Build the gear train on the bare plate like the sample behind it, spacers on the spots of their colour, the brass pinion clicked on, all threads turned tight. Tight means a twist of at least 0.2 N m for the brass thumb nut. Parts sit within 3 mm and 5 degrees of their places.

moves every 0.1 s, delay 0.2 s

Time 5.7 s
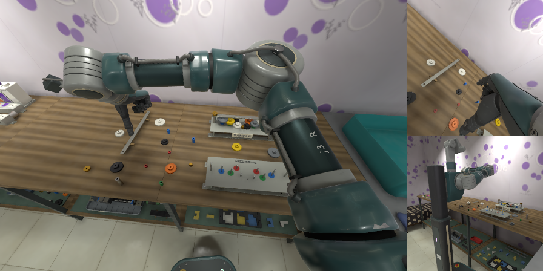C548 R449583346503600499502501600072t515488623i516605624m506544574r490540566l479539560e531534322

R488531491e491528500
R493518493500500501500
R497507496500500501500
hold
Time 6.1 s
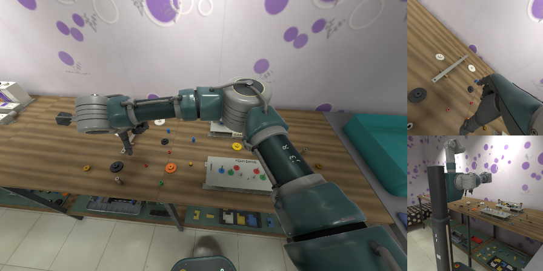C548 R443602343501600500501500600072t515488623i516605624m506544574r490540566l479539560e526550323

hold
hold
hold
hold
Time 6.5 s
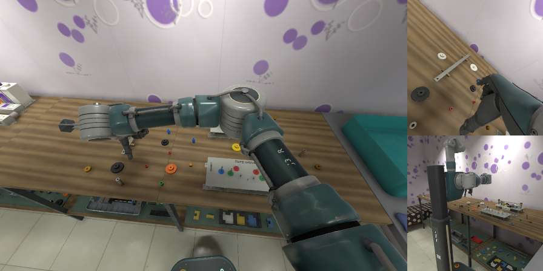C548 R442605342500600500501500600072t515488623i516605624m506544574r490540566l479539560e525553323

hold
R500499498
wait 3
R500501499t500505501i500496501
R500502499t500510501i499490501
R500505499t500511501i500489501
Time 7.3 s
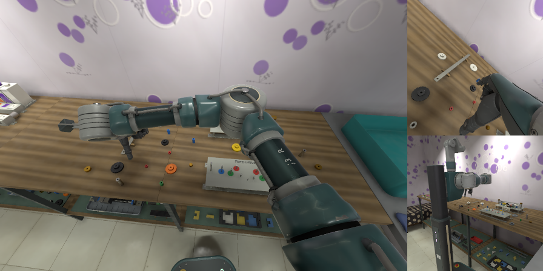C548 R442605342500600500501500600071t515488623i516605624m506544574r490540566l479539560e525553323

R500506499500501500500t500511500i500487497
R500508499t500511495i500487489
R499510499t500512487i501486483
R499512499500501500500t501512483i501489486
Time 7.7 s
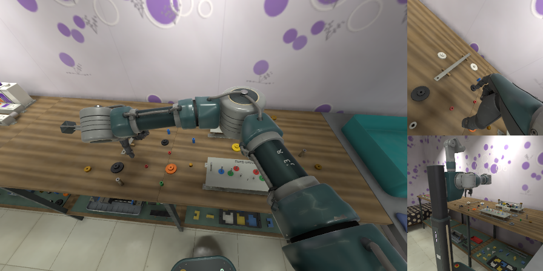C548 R442607342500600500501500600050t515501624i515589624m506544574r490540566l479539560e525554323

R500513498t500509487i501490493
R500514499500501500500t501511493i501490498e499516499
R500516499500501500500t501510498i501495500e501520499
R500518499t502511499i501495500e499520498
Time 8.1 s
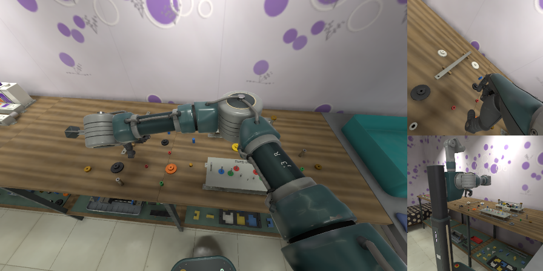C548 R442612342500600500502500600027t516516608i516574608m506544574r490540566l479539560e525556322

R500517500500502500500t500503499i500497499
R500518499t500507497i502488495m500500498r500500498l500500498
R500519499t499497500i500498500m501500500r501500500l501500500e499518497
R500518499501501500500t500501500i500500501m500500501r500500501e500523496
